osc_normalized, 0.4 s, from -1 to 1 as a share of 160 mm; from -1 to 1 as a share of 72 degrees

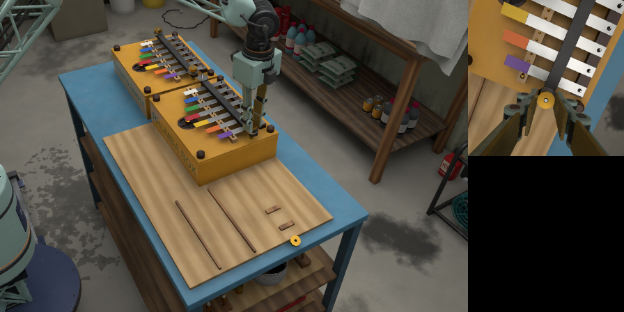R 850 -303 185, 0 0 -100, 97 26 0, 30. Base. Camera 206 -1215 1072, 39 62 -68, 86 -51 3

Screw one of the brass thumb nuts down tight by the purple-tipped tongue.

[0.000, 0.000, 0.000, 0.000, 0.000, -0.481, 0.77, 0.000, 0.000, 0.000]
